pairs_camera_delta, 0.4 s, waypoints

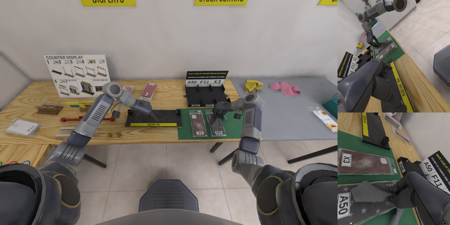R 319 24 761, 0 60 80, -78 -50 38, 0, tips 15 40 125, 23 52 126, 4 51 126, -13 47 121, -28 49 110. L -124 40 639, 0 60 80, -100 0 0, 72, tips 15 12 123, 16 -106 124, 6 -43 74, -10 -40 66, -21 -39 60. Base. Head 0 53. Camera 656, 0 -60 -80

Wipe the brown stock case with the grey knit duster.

R: position x=-2 y=-21 z=-27 rotation rx=-0.1 ry=-0.1 rz=-0.2 grip=+1 thumb thumb_x=+4 thumb_y=+34 thumb_z=-17 index index_x=-4 index_y=-20 index_z=-9 middle middle_x=+1 middle_y=-9 middle_z=-4 ring ring_x=+0 ring_y=+0 ring_z=+0 little little_x=+0 little_y=+0 little_z=+0 | L: position x=+1 y=+0 z=+0 rotation rx=-0.3 ry=-0.6 rz=-0.5 grip=+1 thumb thumb_x=+0 thumb_y=+0 thumb_z=+0 index index_x=+0 index_y=-1 index_z=+0 middle middle_x=+0 middle_y=+0 middle_z=-1 little little_x=+0 little_y=+0 little_z=+0 | base forward=+0 left=+0 turn_left=+0.0 | head pan=+0.2 tilt=+0.0
